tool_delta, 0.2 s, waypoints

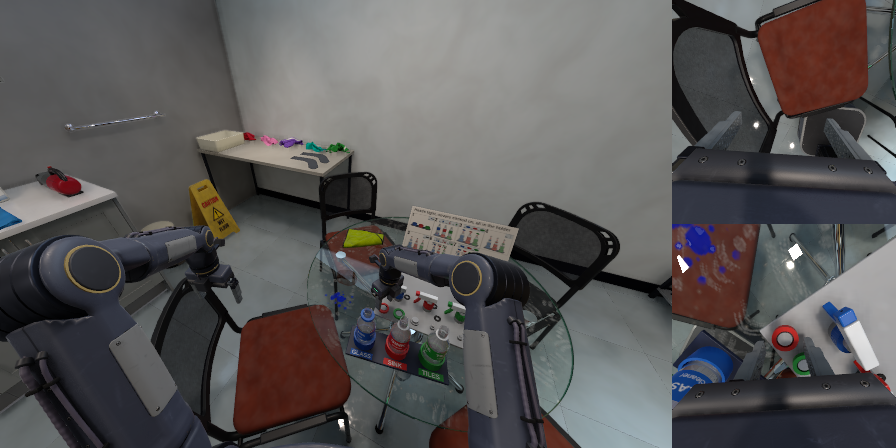R 176 703 507, -1 100 0, 81 1 58, 50. L -355 577 435, 0 100 0, 99 0 -13, 110. Base. Camera 759, 0 57 82, 100 0 0

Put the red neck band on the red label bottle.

R500500504499501501500 L500500500500500500500 B500500500
